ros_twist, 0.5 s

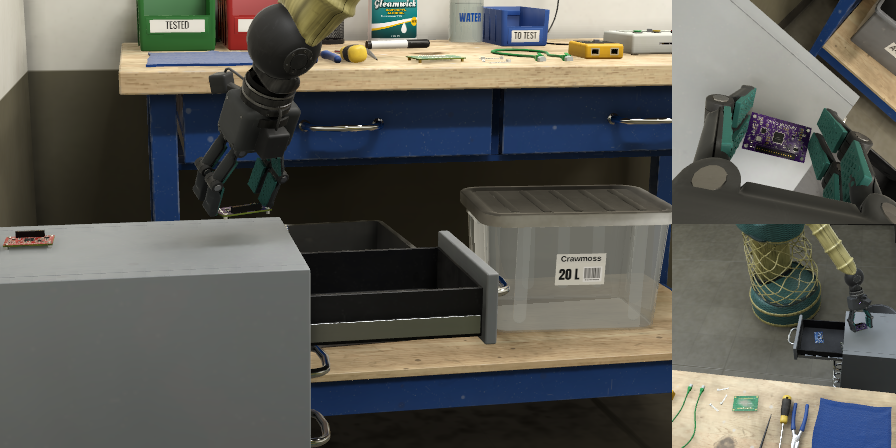R 968 -185 168, 49 -18 -86, -34 -94 0, 69. Camera 57 896 456, 56 -80 -23, -82 -57 0

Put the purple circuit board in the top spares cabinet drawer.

twist: {linear: {x: -0.124, y: -0.179, z: -0.003}, angular: {x: 0.00, y: 0.00, z: -0.10}}
gripper: {position: 0.061}
